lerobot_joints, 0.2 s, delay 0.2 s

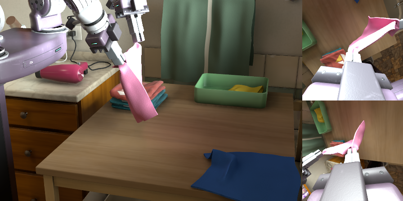R joints 7 -11 57 90 49 45 -39, 433 -115 1074, 24 51 -83, -1 -85 -53, 3. L joints -12 -14 49 95 17 32 -38, 430 74 1093, 29 -22 -93, -61 -79 0, 5. Torso joints 762. Base. Camera 850 -1221 1383, -26 90 -34, 96 28 -1
{"right_j1.pos": 7.3, "right_j2.pos": -11.2, "right_j3.pos": 56.9, "right_j4.pos": 89.6, "right_j5.pos": 49.5, "right_j6.pos": 45.2, "right_j7.pos": -38.7, "right_grip.pos": 3, "left_j1.pos": -12.3, "left_j2.pos": -13.9, "left_j3.pos": 49.1, "left_j4.pos": 94.8, "left_j5.pos": 16.6, "left_j6.pos": 31.7, "left_j7.pos": -38.1, "left_grip.pos": 6, "t1.pos": 761.8, "forward.pos": 0.0, "left.pos": 0.0, "turn_left.pos": 0.0}

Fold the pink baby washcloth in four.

{"right_j1.pos": 8.9, "right_j2.pos": -10.2, "right_j3.pos": 56.3, "right_j4.pos": 93.1, "right_j5.pos": 47.3, "right_j6.pos": 45.2, "right_j7.pos": -30.4, "right_grip.pos": 0, "left_j1.pos": -16.8, "left_j2.pos": -13.0, "left_j3.pos": 49.0, "left_j4.pos": 97.2, "left_j5.pos": 10.9, "left_j6.pos": 31.4, "left_j7.pos": -28.6, "left_grip.pos": 4, "t1.pos": 761.8, "forward.pos": 0.0, "left.pos": 0.0, "turn_left.pos": 0.0}
